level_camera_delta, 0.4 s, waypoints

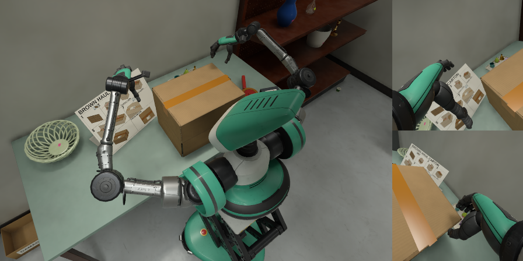R 127 741 1029, -21 97 -10, -90 -15 40, 62, tips 15 9 124, 21 85 125, 4 85 125, -13 86 121, -27 88 109. L -263 686 756, 12 93 35, 36 28 -89, 96, tips 15 30 112, 21 -123 113, 4 -124 114, -12 -125 110, -29 -120 89. Base. Camera 1104, 0 80 60, 100 -1 0

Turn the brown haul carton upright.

R550530550472492555501t500501500i500500500m500499500r500499500l500500500 L510570540542524463500t500490506i500520512m500521511r500521511l502517514 B500500500
